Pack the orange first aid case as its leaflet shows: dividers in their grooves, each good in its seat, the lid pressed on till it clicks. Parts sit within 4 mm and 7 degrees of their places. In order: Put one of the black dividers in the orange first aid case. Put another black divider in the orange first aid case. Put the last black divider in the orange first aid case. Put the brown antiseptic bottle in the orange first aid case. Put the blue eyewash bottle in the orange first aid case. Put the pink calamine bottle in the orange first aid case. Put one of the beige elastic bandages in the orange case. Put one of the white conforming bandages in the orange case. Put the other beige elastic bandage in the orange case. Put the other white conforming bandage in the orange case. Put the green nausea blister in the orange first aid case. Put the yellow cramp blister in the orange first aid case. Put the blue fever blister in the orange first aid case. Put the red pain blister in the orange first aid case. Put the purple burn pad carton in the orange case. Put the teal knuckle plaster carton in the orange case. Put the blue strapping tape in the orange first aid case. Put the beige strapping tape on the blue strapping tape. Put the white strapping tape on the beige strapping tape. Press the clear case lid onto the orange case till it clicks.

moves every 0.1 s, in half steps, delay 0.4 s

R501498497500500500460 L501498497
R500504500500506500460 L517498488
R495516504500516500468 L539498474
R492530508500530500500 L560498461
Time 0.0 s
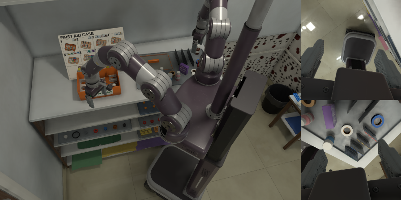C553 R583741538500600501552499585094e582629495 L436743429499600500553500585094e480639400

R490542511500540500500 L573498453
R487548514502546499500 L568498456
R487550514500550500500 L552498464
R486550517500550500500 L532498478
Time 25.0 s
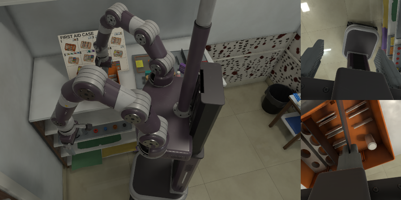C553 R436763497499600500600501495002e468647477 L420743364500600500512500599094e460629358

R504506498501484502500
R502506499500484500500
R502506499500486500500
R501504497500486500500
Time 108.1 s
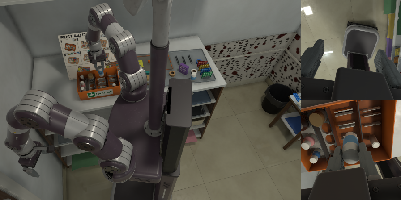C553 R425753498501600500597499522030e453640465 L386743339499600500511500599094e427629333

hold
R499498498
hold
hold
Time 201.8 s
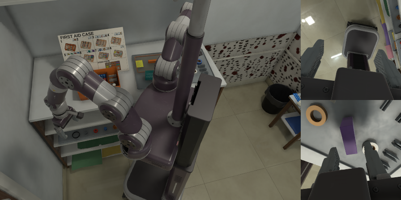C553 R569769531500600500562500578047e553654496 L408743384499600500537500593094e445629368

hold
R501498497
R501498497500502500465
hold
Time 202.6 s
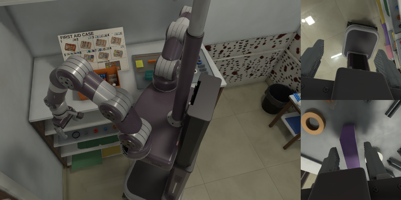C553 R568777531500600500563500578045e553660499 L408743384499600500537500593094e445629368

hold
hold
R498498496
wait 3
R501476497
R501450497
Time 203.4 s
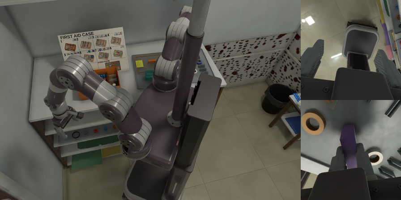C553 R568777531500600500563500578022e553660499 L408743384499600500537500593094e445629368

R501432497
R499424498
R500418500
R496422500500498500500
R469434494500492500500
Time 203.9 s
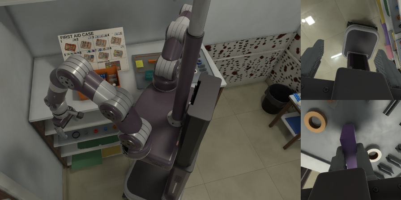C553 R568772531500600500563500578022e552656497 L408743384499600500537500593094e445629368

R434448489500486500500
R400470484501480502500
R377490481501474502500
R369500480501472502500
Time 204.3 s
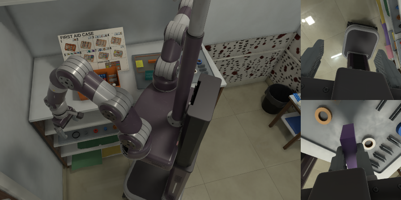C553 R567756531500600500563499578022e549644491 L408743384499600500537500593094e445629368

R367500479501472502500
R369498478502474504500
R367498479502472504500
R367500479502472504500
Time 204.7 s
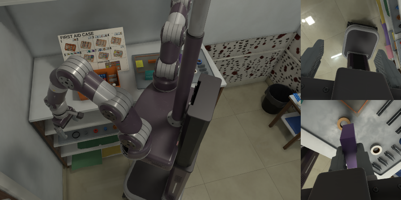C553 R548749528501600501551498586022e538636487 L408743384499600500537500593094e445629368

R369500478501472502500
R367500479501472502500
R367502479502472504500
R367504479503472503500
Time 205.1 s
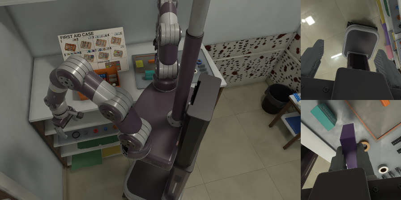C553 R519749525500600503533497594022e522634485 L408743384499600500537500593094e445629368

R368504481503472503500
R368506481501472502500
R369508480501472502500
R372508481503474503500
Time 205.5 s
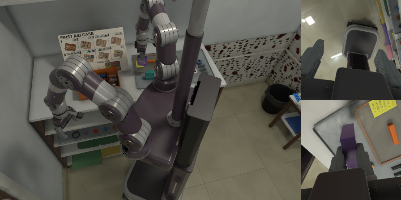C553 R490750520500600504513496599022e506635482 L408743384499600500537500593094e445629368

R385508482503476503500
R413506485501482502500
R443504490501488502500
R472502495
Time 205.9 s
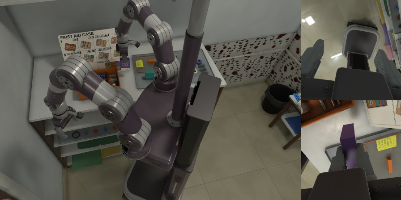C553 R462751516500600505492495600022e490640480 L408743384499600500537500593094e446629368

R492498497
hold
hold
R503508501498498501500
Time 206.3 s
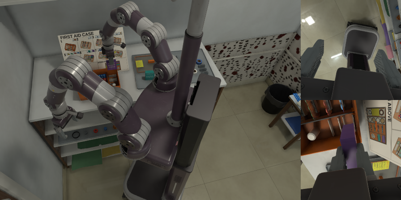C553 R443753513499600506479494597022e480646478 L408743384499600500537500593094e446629368

R503520503
R503534503
R504546498
R504552498
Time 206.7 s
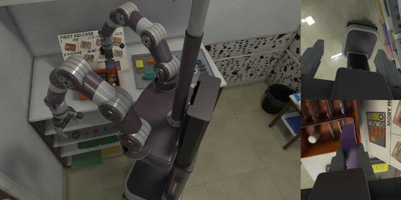C553 R442753513498600506478493597022e479646478 L408743384499600500537500593094e446629368

R503554497
R501542497
R501528497
R502512499
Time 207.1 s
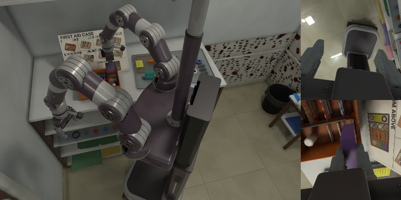C553 R442760514498600505477495597022e477651480 L408743384499600500537500593094e446629368

hold
hold
hold
R501498497
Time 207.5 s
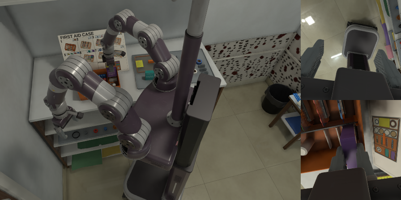C553 R442770514498600505477494597022e475658482 L408743384499600500537500593094e446629368

R501500497
R501506497
R502508499
R502508499
R501510497501498502500
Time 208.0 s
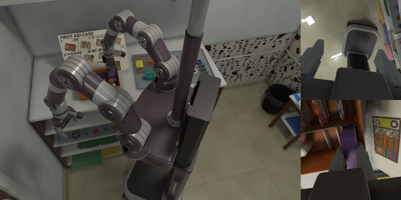C553 R442770514498600505477494597022e475658482 L408743384499600500537500593094e446629368

R501510497
R502508499
R502508499
R501508497
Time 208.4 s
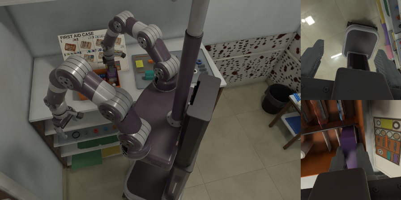C553 R442773514498600505477494597022e475660483 L408743384499600500537500593094e446629368

R501510497
R503510497
hold
R502498499
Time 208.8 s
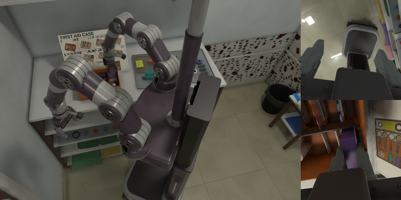C553 R442775514497600506476494597022e474661483 L408743384499600500537500593094e446629368

hold
hold
hold
hold
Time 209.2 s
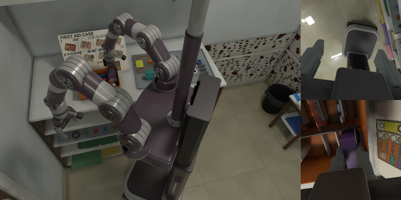C553 R442776514497600506476494597022e474663483 L408743384499600500537500593094e446629368

hold
R502498499500500500510
R502498499500500500505
hold
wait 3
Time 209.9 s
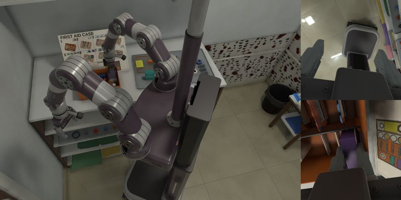C553 R442777514497600505476494597030e474663484 L408743384500600500537500593094e446629368

hold
R501486497
R501474497
R501462497
R506454499500502500523
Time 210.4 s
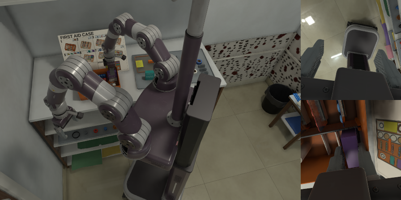C553 R442777514497600505476494597027e474663484 L408743384499600500537500593094e446629368

R529450503498506501500
R557454506497510499500
R587474510497516499500
R610492514496522500500
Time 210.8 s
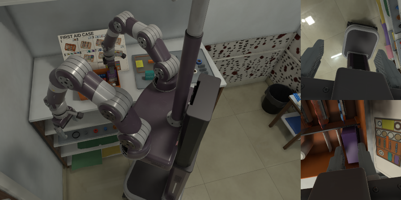C553 R442772514497600506476494597027e475659483 L408743384500600500537500593094e446629368

R621500513496524500500
R622500515497524497500
R621504513497522497500
R618508512497522497500
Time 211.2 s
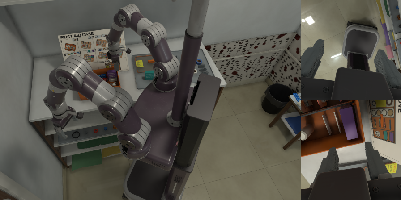C553 R453763515497600505484495599050e483650483 L408743384500600500537500593094e446629368

R612510513497522497500
R601512511497520497500
R575510507498514496500
R547506504500508496500
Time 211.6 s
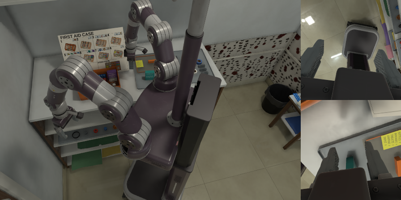C553 R476764519498600502499498600050e497646488 L408743384500600500537500593094e445629368

R525502502501504497500
hold
hold
hold
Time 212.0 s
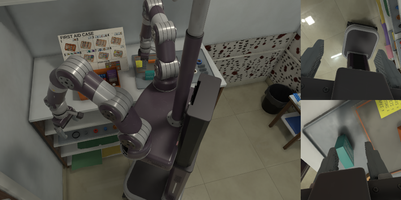C553 R500767522498600500515501599050e509647493 L408743384499600500537500593094e445629368

B496499503
B486496513
R505498496 B473491526
B460487537
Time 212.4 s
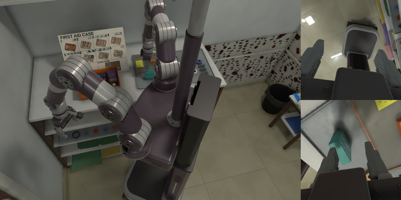C553 R503767522500600500516500599050e511647494 L408743384500600500537500593094e445629368

B450484546
B445482551
B446482551
B450483547
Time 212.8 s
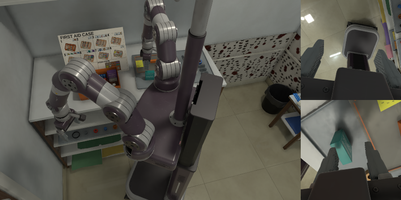C553 R502767521500600500512500599050e513647493 L413743379500600500533500594094e453629365

B459486539
B471491527
B485496514
hold
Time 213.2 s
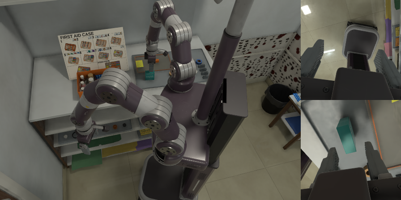C553 R509767516499600500498500600050e521647489 L441742363499600500519500598094e480629354

hold
hold
hold
hold
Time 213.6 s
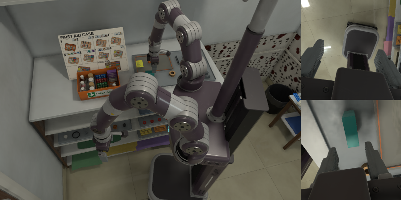C553 R512767514499600500490500599050e526647488 L458742356499600500511500599094e497629350

hold
hold
hold
R489506500500500500497
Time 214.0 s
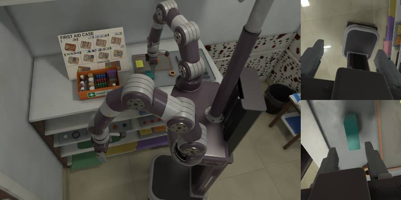C553 R510767514500600500489500599050e526647488 L456743355500600500511500599094e497629350

R479514502500502500497
R480524504
R484530503
R491532499
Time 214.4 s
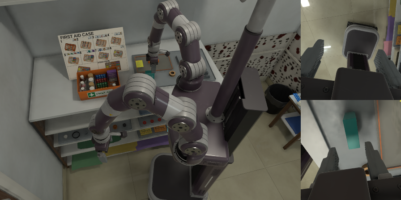C553 R511767514500600500490500599050e526647488 L456743356500600500511500599094e497629350

R499530498
R503518497
R502504499
hold
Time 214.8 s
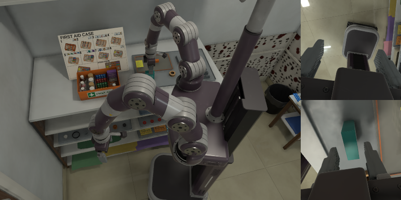C553 R507773515500600499490501600047e522652490 L456743356499600500511500599094e497629350

R501498497500502500465
hold
hold
R502498499
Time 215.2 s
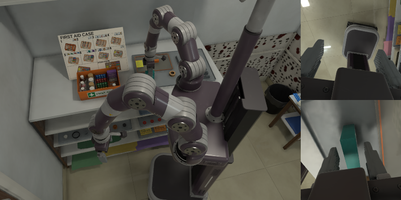C553 R506777515500600500490500600047e521656492 L456743356499600500511500599094e497629350

hold
hold
R502474499
R502450499
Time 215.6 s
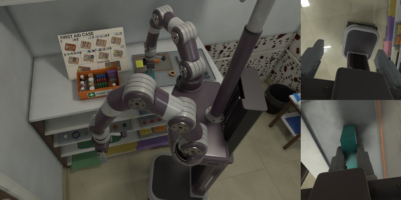C553 R506777515500600499491501600022e521656492 L456743356500600500511500599094e497629350

R501432497
R503424497
R501420497
R497422497
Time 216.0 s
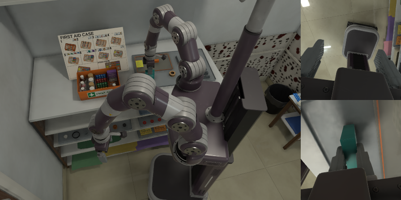C553 R506774515500600500491500600022e522655491 L456743356500600500511500599094e497629350

R472434495500498500500
R441450489500496500500
R408472483500494500500
R387490479500492500500
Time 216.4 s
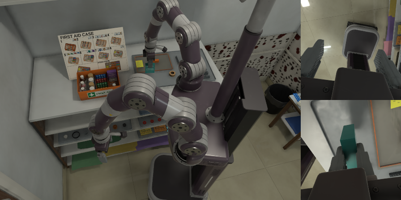C553 R506758515500600500491500600022e525643485 L456743355500600500511500599094e497629350

R379502478498492501500
R377504477499492503500
R379506476499492503500
R379508476502492504500
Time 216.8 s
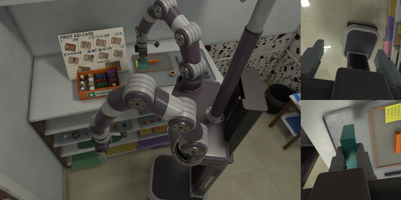C553 R491749512501600501488499599022e521638479 L456743355499600500511500599094e497629350

R388512478502492504500
R398514481501494502500
R426510486499496503500
R452508490500496504500
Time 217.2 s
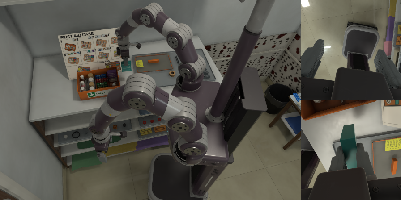C553 R465750507501600500482500598022e507645476 L456743356499600500511500599094e497629350

R478502494
R494498496
R501498497500500500500
hold
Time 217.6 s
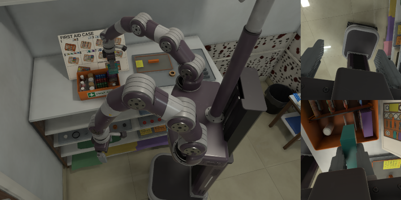C553 R445752504500600500478500598022e496657474 L456743355499600500511500599094e497629350

hold
R503506501498500501500
R505516502
R506534499499500503500
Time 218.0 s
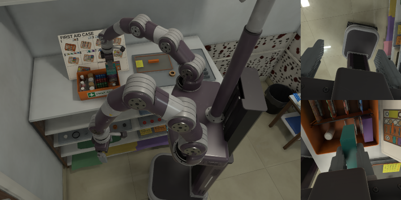C553 R444753504499600500477500597022e494658474 L457743355499600500511500599094e497629350

R504546498
R502552499
R502552499
R503544497500500500500
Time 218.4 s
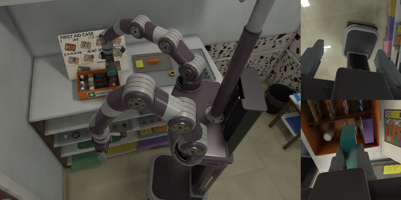C553 R444756504499600499478501597022e494660475 L456743355499600500511500599094e497629350

R503528497
R503514497
R502502499
hold
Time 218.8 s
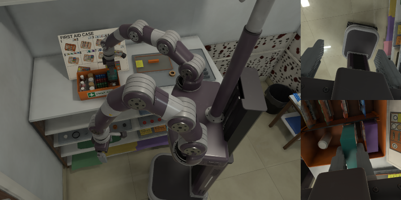C553 R444767504499600499477501597022e492667476 L456743355499600500511500599094e497629350

hold
hold
R501502497
R503508497
R504510498
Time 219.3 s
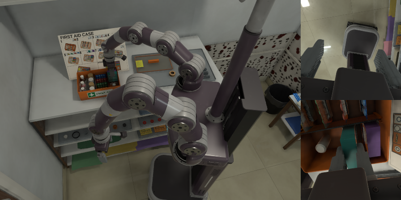C553 R444770504499600499477501597022e491670476 L456743355499600500511500599094e497629350

R502508499
R502508499
R503508497
R503508497
R501510497
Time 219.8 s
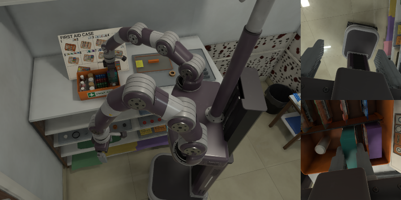C553 R444772504499600499477501597022e491672477 L456743355500600500511500599094e497629350

R502510499
R502508499
R502504499
hold
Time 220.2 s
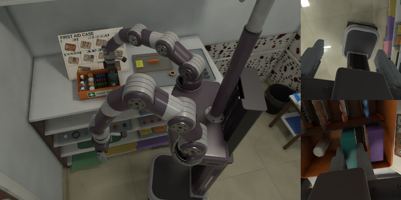C553 R444774504499600499477501597022e491673477 L456743355499600500511500599094e497629350

hold
hold
R501500497500500500510
R501500497500500500505
